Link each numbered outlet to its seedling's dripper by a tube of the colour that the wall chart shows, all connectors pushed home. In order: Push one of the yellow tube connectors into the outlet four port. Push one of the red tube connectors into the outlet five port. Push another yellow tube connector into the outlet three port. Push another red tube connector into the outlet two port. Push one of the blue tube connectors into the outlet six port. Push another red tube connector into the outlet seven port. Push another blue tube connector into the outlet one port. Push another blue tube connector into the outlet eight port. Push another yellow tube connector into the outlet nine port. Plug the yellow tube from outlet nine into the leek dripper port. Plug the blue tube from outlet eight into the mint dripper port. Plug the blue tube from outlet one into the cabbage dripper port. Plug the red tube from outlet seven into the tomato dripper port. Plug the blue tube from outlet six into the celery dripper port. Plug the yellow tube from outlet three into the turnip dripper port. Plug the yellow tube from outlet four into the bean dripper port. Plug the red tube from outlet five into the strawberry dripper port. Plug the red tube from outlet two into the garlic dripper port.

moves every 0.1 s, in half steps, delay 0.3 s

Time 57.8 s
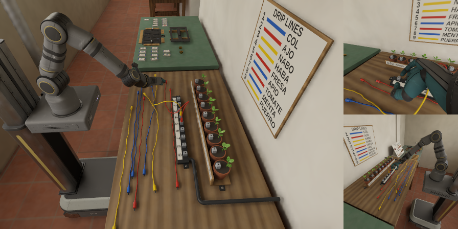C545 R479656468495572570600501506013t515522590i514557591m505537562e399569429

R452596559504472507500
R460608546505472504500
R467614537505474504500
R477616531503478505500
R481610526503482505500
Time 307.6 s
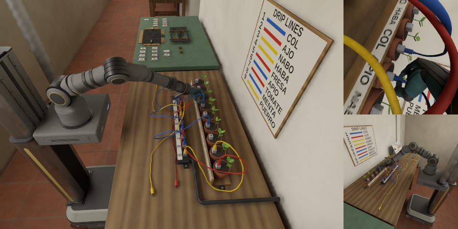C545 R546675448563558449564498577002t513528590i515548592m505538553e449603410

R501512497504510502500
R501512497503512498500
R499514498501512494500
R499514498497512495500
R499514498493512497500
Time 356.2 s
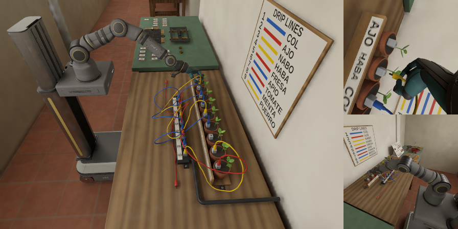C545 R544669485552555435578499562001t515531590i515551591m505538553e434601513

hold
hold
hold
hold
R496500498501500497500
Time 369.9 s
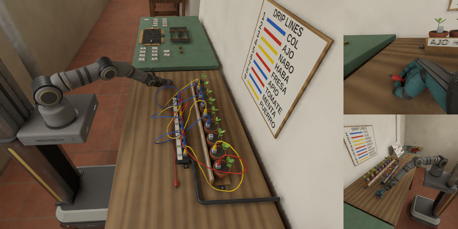C545 R492701531496567574600506499004t515527591i515550592m505536562e424623449

Rt501504497i502492497m500500497
Rt501505497i501493497
Rm500500497
hold
Ri501494498m500500497
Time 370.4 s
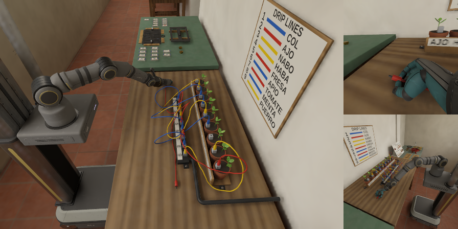C545 R492701531496567574600506499002t515527590i516548591m505536560e424623449

Rt500506498
hold
R499498498t500508497i501493496m500500497
R498478497t501511495i502489494
R493456493t501512495
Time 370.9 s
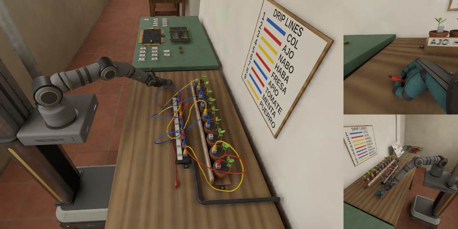C545 R492701531496567574600507499002t515527590i515548591m505536557e424623449

R475432475t501508497i501492496m500501498
R450424454t501505498i499495498
R426430431t501506497i499494497
R409444415497498499500t501507497i501493497e468374456
R404456404489496497500t501509496i502492495e455384462
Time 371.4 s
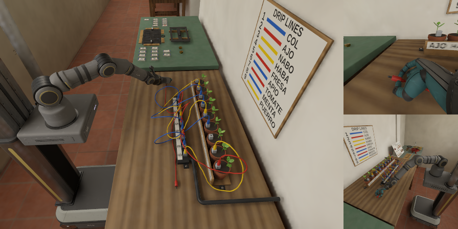C545 R490694529496567574600507499002t514527590i516547591m505537553e424612447

R406464396480492494500t501510496i502491495e444392467
R419468386470490490500t501511495i502490494
R431474375466488488500t501512494i501489493
R446478369464488487500
R459482363462488488500
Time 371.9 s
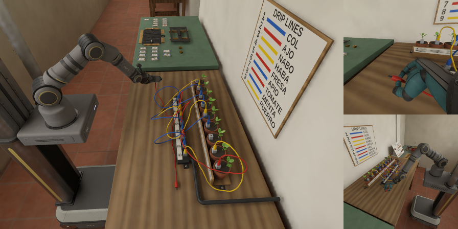C545 R472684511497572570600504501002t514527590i516547592m505538553e414587439

R471482360459488488500
R482482358458488486500
R487480359457486484500
R494474359455486485500
R498468362455486485500
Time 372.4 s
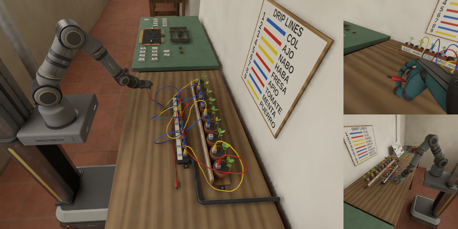C545 R462680483500588548599495509002t513528590i519547591m505538553e403573430

R504462363454486484500
R509456367454488484500
R516450372454488484500
R525446378453486485500
R534440382453486485500
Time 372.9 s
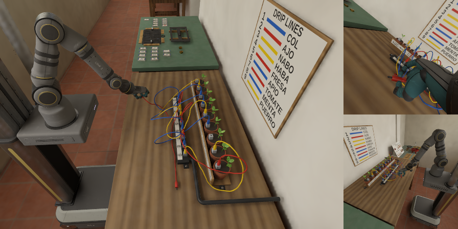C545 R462674453508598519597488522002t513528590i519547591m505538553e391566421

R546436389454486484500
R558434397454488484500
R575432406454488484500
R589432416454486484500
R601440425454486484500t504512494i499490494
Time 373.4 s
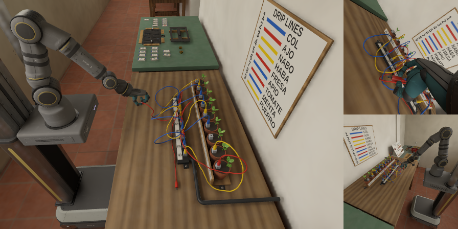C545 R468662428519597488592486536002t513528590i519547591m505538553e382563414

R612448430456486483500
R621462436456488483500
R628472441459488483500
R632484448459488483500
R636492453462488484500
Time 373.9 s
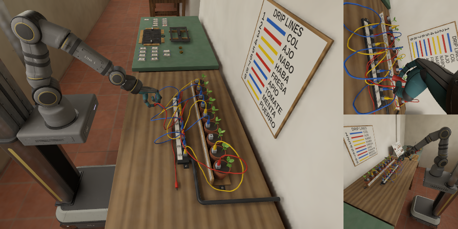C545 R488649411533586461587489549002t514528591i516547591m505538553e389565417

R636500457464488485500
R637506459465488486500
R636516462470490486500
R634526461474492488500
R624548465483494492500
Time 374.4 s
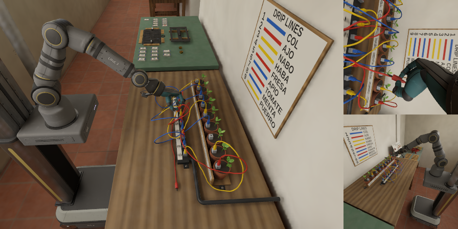C545 R516645399545568442581496558002t515527590i516547591m505538553e410576421

R610572469
R581594475498498497500
R553604483
R528592492
R512570497
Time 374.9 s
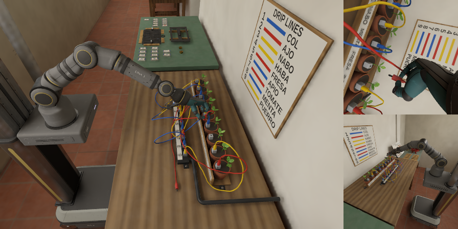C545 R543653392551556434579501562002t515527590i516547591m505538553e429598415

R504542500t501511495i502490495
R500518500t500507497i501494497
Rt500506498i501495498
hold
hold
